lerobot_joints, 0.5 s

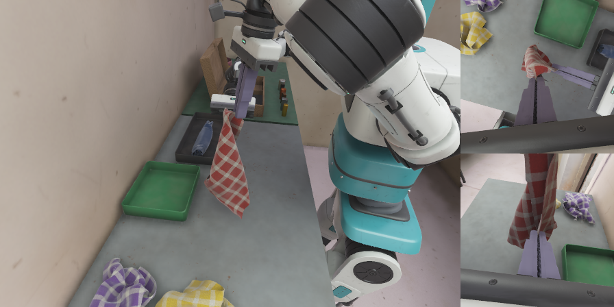R joints 89 28 -99 97 132 -38 -57, 421 106 205, -15 81 -57, 98 18 0, 2. L joints 135 40 -103 113 -60 92 107, 381 156 356, 13 2 -99, 60 -80 6, 2. Torso joints 388. Base. Camera 260 681 624, 21 -78 -58, -96 -28 4
{"right_j1.pos": 88.7, "right_j2.pos": 28.3, "right_j3.pos": -99.0, "right_j4.pos": 96.6, "right_j5.pos": 131.8, "right_j6.pos": -38.3, "right_j7.pos": -56.6, "right_grip.pos": 2, "left_j1.pos": 134.7, "left_j2.pos": 40.0, "left_j3.pos": -102.7, "left_j4.pos": 112.9, "left_j5.pos": -60.1, "left_j6.pos": 91.7, "left_j7.pos": 106.7, "left_grip.pos": 2, "t1.pos": 387.7, "forward.pos": 0.0, "left.pos": 0.0, "turn_left.pos": 0.0}

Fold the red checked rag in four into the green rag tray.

{"right_j1.pos": 98.4, "right_j2.pos": 29.2, "right_j3.pos": -103.3, "right_j4.pos": 96.5, "right_j5.pos": 130.8, "right_j6.pos": -45.5, "right_j7.pos": -51.3, "right_grip.pos": 0, "left_j1.pos": 131.6, "left_j2.pos": 42.0, "left_j3.pos": -100.4, "left_j4.pos": 112.1, "left_j5.pos": -61.6, "left_j6.pos": 94.0, "left_j7.pos": 87.9, "left_grip.pos": 0, "t1.pos": 388.6, "forward.pos": 0.2, "left.pos": 0.1, "turn_left.pos": 0.0}
